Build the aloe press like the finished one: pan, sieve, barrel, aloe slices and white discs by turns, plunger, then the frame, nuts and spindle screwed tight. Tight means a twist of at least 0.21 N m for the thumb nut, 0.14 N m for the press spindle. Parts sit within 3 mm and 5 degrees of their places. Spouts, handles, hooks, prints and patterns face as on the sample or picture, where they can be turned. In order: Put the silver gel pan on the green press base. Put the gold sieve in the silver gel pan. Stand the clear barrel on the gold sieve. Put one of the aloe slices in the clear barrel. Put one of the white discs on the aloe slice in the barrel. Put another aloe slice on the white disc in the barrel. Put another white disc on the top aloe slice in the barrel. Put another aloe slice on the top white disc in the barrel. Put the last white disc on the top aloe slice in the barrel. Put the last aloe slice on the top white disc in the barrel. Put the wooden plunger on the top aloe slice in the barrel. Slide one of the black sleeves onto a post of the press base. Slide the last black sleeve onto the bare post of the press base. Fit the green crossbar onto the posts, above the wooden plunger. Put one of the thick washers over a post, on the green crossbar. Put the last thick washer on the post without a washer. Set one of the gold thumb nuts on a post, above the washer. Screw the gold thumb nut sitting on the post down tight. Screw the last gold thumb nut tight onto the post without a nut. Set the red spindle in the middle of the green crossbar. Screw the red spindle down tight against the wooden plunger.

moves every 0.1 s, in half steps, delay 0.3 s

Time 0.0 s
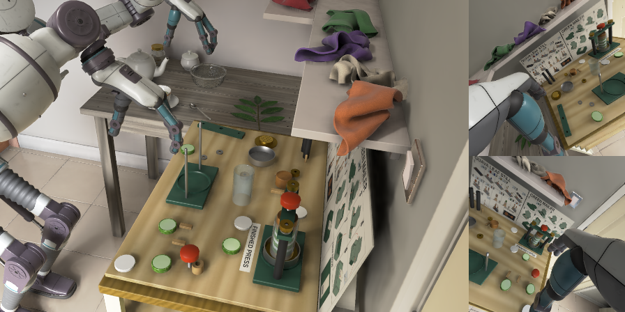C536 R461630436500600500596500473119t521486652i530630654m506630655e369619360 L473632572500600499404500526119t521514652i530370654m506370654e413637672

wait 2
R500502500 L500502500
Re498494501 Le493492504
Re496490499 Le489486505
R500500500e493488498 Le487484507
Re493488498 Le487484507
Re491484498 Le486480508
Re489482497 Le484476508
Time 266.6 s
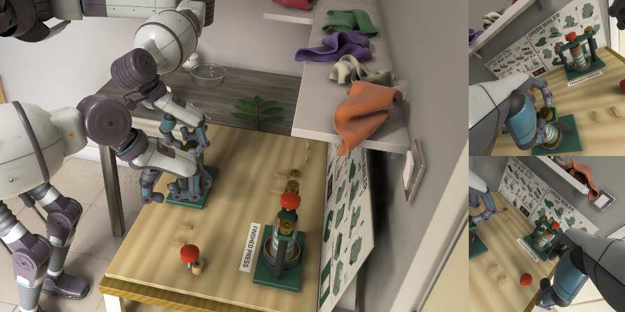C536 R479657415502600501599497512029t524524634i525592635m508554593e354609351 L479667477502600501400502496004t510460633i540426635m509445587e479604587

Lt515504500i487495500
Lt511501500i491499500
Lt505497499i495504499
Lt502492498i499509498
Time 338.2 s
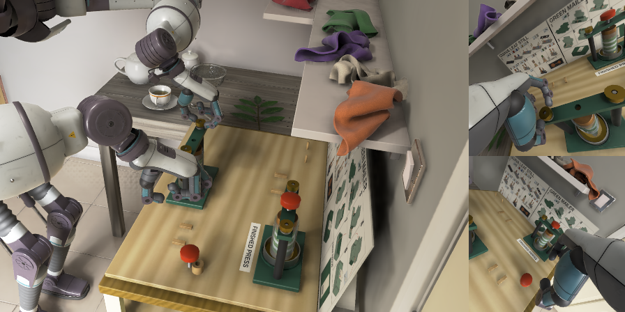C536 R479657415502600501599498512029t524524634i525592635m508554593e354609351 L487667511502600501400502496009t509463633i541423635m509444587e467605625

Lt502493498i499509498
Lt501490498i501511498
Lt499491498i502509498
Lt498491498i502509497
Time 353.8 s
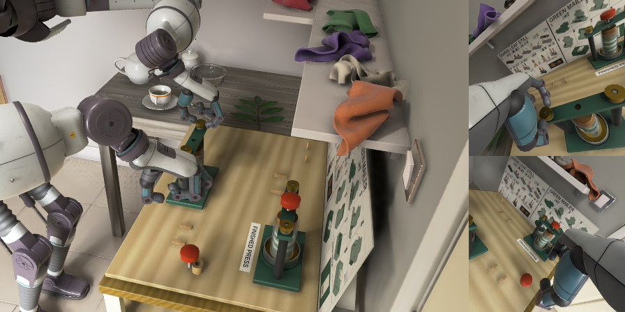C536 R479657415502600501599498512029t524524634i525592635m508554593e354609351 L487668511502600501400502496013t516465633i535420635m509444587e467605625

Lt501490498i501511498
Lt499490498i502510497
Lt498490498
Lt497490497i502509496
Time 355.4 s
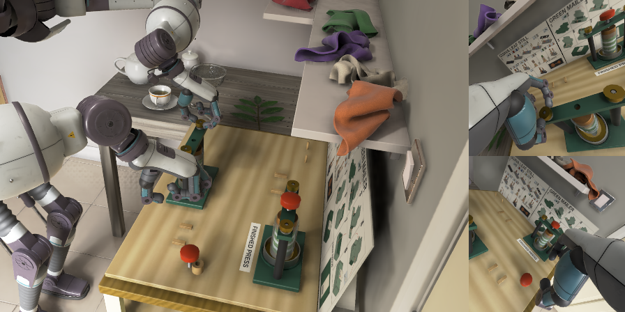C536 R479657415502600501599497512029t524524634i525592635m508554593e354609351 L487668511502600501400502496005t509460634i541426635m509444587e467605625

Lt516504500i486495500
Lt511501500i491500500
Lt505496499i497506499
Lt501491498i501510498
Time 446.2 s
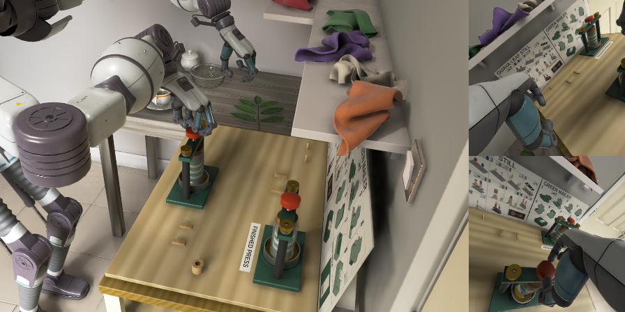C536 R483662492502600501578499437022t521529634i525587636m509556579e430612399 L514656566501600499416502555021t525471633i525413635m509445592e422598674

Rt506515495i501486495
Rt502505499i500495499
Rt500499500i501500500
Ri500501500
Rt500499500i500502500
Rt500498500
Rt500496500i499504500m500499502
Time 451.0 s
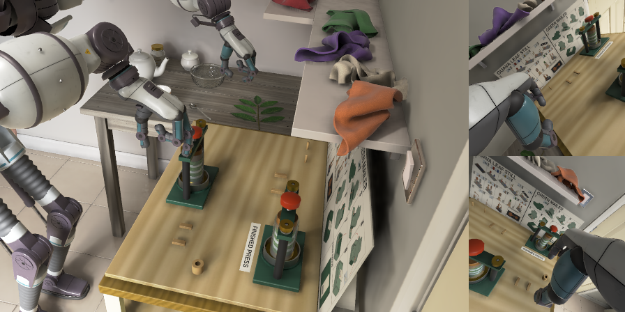C536 R470643448502600501596499471053t521508653i521608654m509554593e379591358 L514656567501600499416502555021t525471633i525413635m509445592e422598674

done
